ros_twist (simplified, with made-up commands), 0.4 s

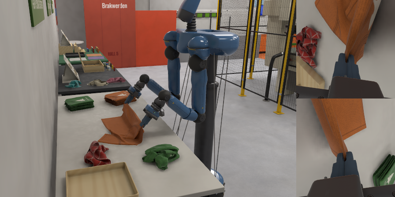R 451 -182 116, 63 -1 -78, 78 -1 63, 5. L 452 257 116, 63 0 -78, -78 0 -63, 4. Base. Camera 876 1766 800, -28 -91 -31, -96 29 0

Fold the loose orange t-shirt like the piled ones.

right_twist: {linear: {x: -0.102, y: 0.000, z: -0.094}, angular: {x: 0.01, y: 0.11, z: 0.00}}
right_gripper: {position: 0.007}
left_twist: {linear: {x: -0.102, y: 0.000, z: -0.095}, angular: {x: -0.02, y: 0.11, z: 0.00}}
left_gripper: {position: 0.000}
cmd_vel: {linear: {x: 0.000, y: 0.000}, angular: {z: 0.000}}
